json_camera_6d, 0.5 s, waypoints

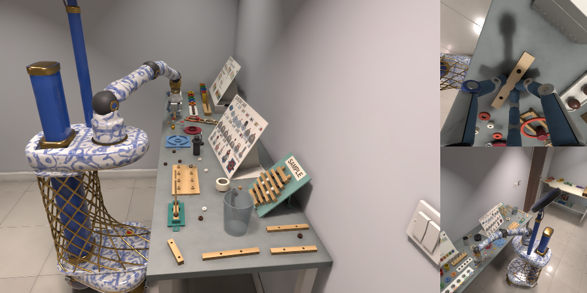R -295 -214 1918, -5 89 45, 99 -2 16, 13, tips 0 -22 146, 7 7 144, -9 7 143. Base. Camera 701, 5 -89 -45
{"arm": {"position": [-0.295, -0.214, 1.918], "rotation": [-0.150, -0.452, 0.879, 0.987, -0.020, 0.158], "gripper": 0.013, "thumb": [0.000, -0.022, 0.146], "index": [0.007, 0.007, 0.144], "middle": [-0.009, 0.007, 0.143]}, "base": [0.000, 0.000, 0.000]}

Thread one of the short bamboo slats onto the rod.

{"arm": {"position": [-0.293, -0.230, 1.905], "rotation": [-0.150, -0.452, 0.879, 0.987, -0.021, 0.158], "gripper": 0.000, "thumb": [0.000, -0.013, 0.143], "index": [0.001, 0.001, 0.140], "middle": [-0.005, 0.003, 0.141]}, "base": [0.000, 0.000, 0.000]}
